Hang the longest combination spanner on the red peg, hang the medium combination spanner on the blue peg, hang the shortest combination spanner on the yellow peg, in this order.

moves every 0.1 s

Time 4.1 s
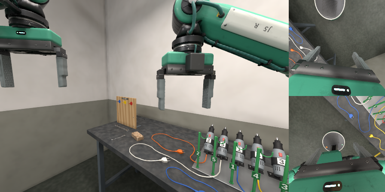C506 R523517320501600499599499513110e604504298 L432503321500600500401500487110e387491252 E492506

R500499499 L500499499
B501502498
B505506494
L500500499 B510511489
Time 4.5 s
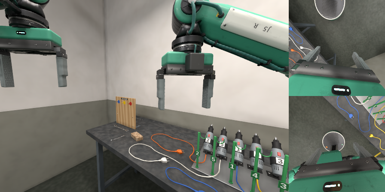C506 R523517320501600499599499514110e603504299 L432503322500600500401500487110e387491251 E492506

B516517483
B521523476
B525528471
B529532466
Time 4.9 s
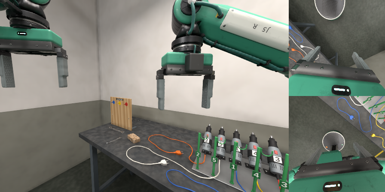C506 R523517320501600499599499513110e604504298 L432503322500600499401500487110e389491249 E492506

B534537461
B538541456
B542545453
B545548450
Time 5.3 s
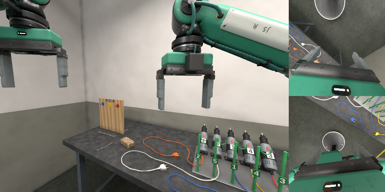C506 R523517320501600499599499513110e605504298 L432503322500600499401500487110e389491248 E492506

B547550447
B549552445
B550553444
B552554442
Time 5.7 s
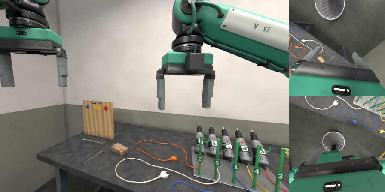C506 R523517320501600499599499513110e605504298 L432503322500600500401500487110e390491248 E492506

B551553443
R501500499 B551553444
B549552445
B548550446
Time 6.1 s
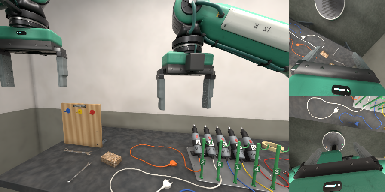C506 R523517320501600499599499513110e605504298 L432503322500600499401500487110e390491248 E492506

B545548449
B543545452
B540542455
B536538460
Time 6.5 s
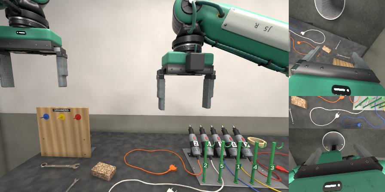C506 R523517320501600499599499513110e605504298 L432503321500600499401500487110e389491248 E492506

B531534465
B526529469
B522524474
B517519480
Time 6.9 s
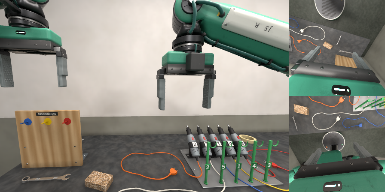C506 R523517319501600499599499513110e605504298 L432503321500600499401500487110e388491250 E492506

B512514486
B506508492
hold
hold
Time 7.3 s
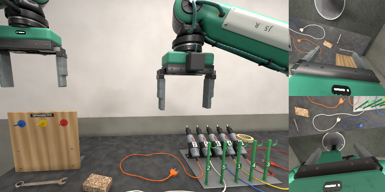C506 R523517319501600499599499513110e604504298 L432503321500600499401500487110e387491251 E492506

hold
hold
hold
hold
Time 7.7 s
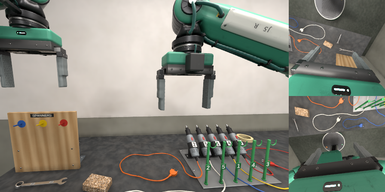C506 R523517320501600499599499513110e604504298 L432503322500600499401500487110e387491252 E492506

hold
hold
E507505
E530523
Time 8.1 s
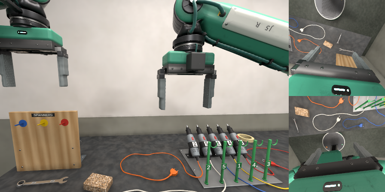C507 R524517319501600499599499512110e604504296 L433503322500600499401500488110e387490253 E492507

E563549
E594573
E613588
E612587
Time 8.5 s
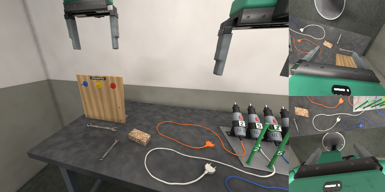C524 R555511303501600499597499475110e621498252 L472497339500600499403500526110e404485292 E514523

E592571
E557544
hold
hold
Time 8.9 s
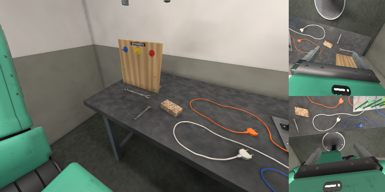C535 R572507286500600499587499451110e623494221 L500493343500600499413500549110e422481314 E529535

hold
hold
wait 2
L499508503500504500460e498508511
L498518507500508500460e493515521
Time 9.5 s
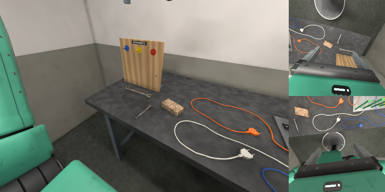C535 R572507286500600499587499451110e623494220 L501494343500600500414500551102e422482316 E529535

L497530514501514499460
L496538518501518499466
L495543520501521500500
L494544521501521500500e486525522
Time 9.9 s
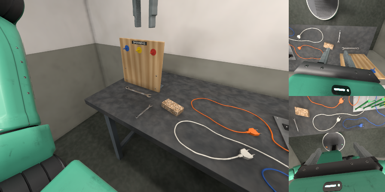C535 R572507286500600499587499451110e623494220 L500509350500600500429500571046e417491326 E529535

L493543523502522499500e485523518
L492542525502522499500e486521515
L491542526502522500500e488522516
L491542527501521500500e489525517
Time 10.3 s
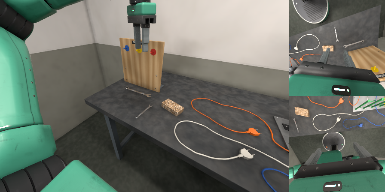C535 R572507286500600499587499451110e623494220 L497528361502600502456499590046e410500333 E529535

L491541528501521500500e490526517
L491541528502522500500e491526516
L491540527502522500500e491525514
L490540527502521500500e492525513
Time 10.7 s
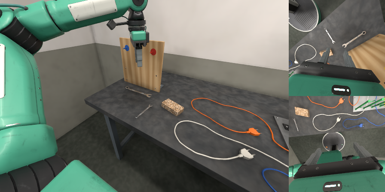C535 R572507286500600499587499451110e623494220 L493545373503600503486497599046e406511340 E529535

L490540528502521500500e493524513
L490540528503522501500e494527514
L491540528503522501500
L491541528502521500500
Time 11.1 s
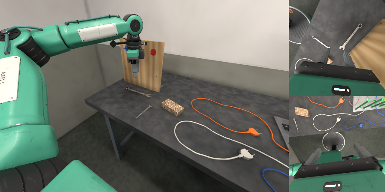C535 R572507286500600499587499451110e623494220 L489563386504600505518494598046e403522345 E529535

L491541527502520500500
L492542526502520501500
L494542524502518501500e502517508
L497541521502514501500e504514507
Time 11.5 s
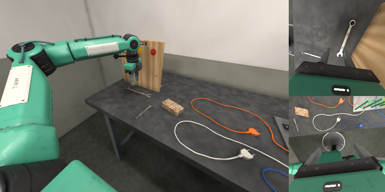C535 R572507286500600499587499451110e623494220 L486581397505600506545493589046e402532349 E529535

L500533515502507500500
L502523507
L502511502
hold
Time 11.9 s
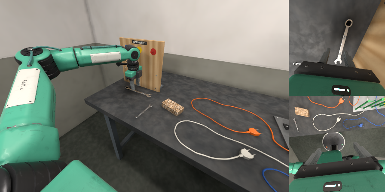C535 R572507286500600499587499451110e623493220 L487592402505600507550491586046e403535350 E529535

hold
hold
L500499499
hold
L500498498
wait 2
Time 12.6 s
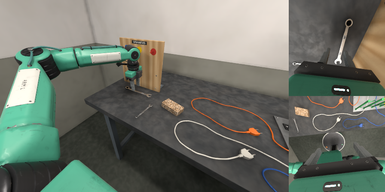C535 R572507286500600499587499451110e623494220 L487592402505600507550491586046e403535350 E529535

hold
L502503502500501500484
L505508507
L508514511
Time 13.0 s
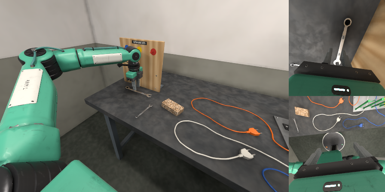C535 R572507286500600499587499451110e623494220 L488594404505600507551491586030e404536351 E529535

L509518512
L506521508e512505507
L503520504
L501515501
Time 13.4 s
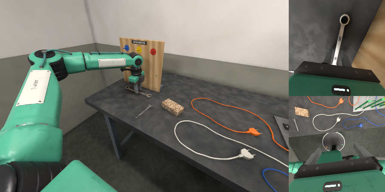C535 R572507286500600499587499451110e623493220 L490603407505600507551492586030e408538354 E529535

L501510499
hold
L500500499
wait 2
L500500499500500500470
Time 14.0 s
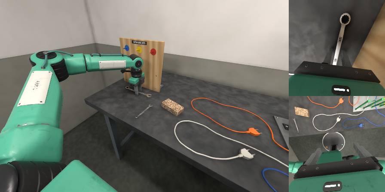C535 R572507286500600499587499451110e623494220 L490605408505600507551491586030e409539354 E529535

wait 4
L500500499
hold
hold
L498493495
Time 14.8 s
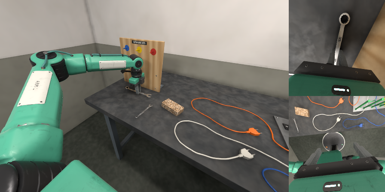C535 R572507286500600499587499451110e623494220 L490605408505600507551491586013e409539354 E529535

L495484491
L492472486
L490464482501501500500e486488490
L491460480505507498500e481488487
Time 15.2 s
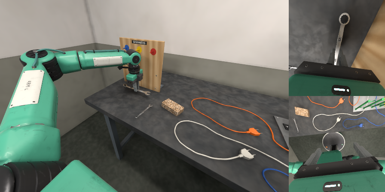C535 R572507286500600499587499451110e623493220 L487596402505600508551491585013e403537351 E529535

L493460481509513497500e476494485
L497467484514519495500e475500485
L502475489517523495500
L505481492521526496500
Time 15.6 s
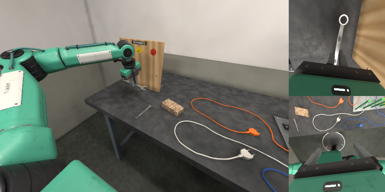C535 R572507286500600499587499451110e623494220 L486582396516596523570472566013e392536345 E529535

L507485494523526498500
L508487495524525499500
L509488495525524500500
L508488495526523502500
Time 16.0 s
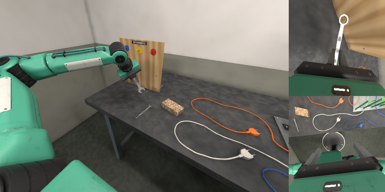C535 R572507286500600499587499451110e623494220 L489577395531583546586455524013e384541340 E529535

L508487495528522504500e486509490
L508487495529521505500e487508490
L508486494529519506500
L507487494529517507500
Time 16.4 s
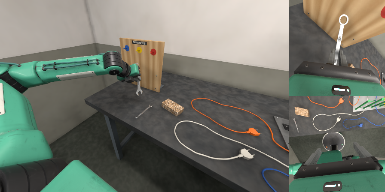C535 R572507286500600499587499451110e623494220 L492572393543562566589461478013e378545336 E529535

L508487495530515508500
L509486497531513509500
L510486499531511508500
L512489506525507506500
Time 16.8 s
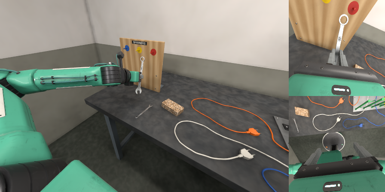C535 R572507286500600499587499451110e623494220 L496567392552535578585488449013e375550334 E529535

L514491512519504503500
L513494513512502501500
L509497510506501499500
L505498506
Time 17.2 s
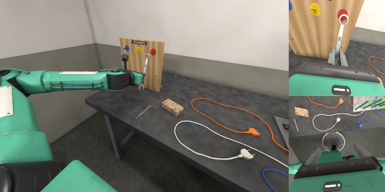C535 R572507286500600499587499451110e623494220 L501566397555521581583500444013e379550338 E529535

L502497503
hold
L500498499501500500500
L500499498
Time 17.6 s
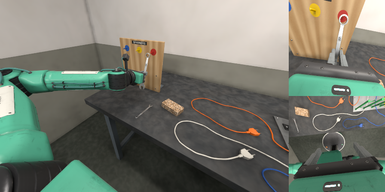C535 R572507286500600499587499451110e623494220 L501565399555520581583500444013e379549338 E529535

hold
L501498500501500499500
L505496506505500496500
L509494511510500494500e510502509
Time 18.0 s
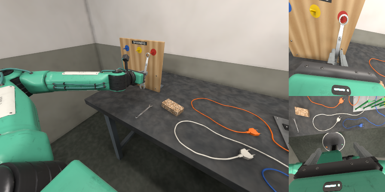C535 R572507286500600499587499451110e623494220 L502565400555516582583500444013e380550339 E529535

L509495512511500494500e512503510
L507495509508500495500
L505497505504500497500
L504497504
